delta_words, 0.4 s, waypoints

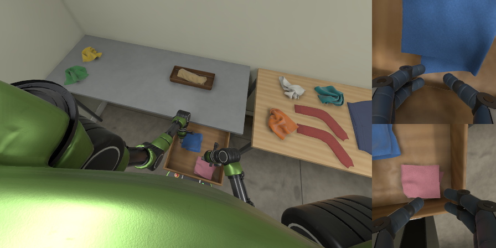R 154 838 130, 14 99 -4, 95 -14 -26, 30, tips 0 -24 146, 12 23 146, -12 23 146. L -27 986 338, 0 100 6, -15 6 -99, 27, tips 0 23 146, 12 -22 147, -12 -22 147. Base. Head 18 66. Camera 1710, 0 91 41, 100 0 0

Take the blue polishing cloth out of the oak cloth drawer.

R right 0 open 1t500500500i500500500m500500500 L down 34 tipnear 4 close 1t500500500i500500500m500500500 B500500500
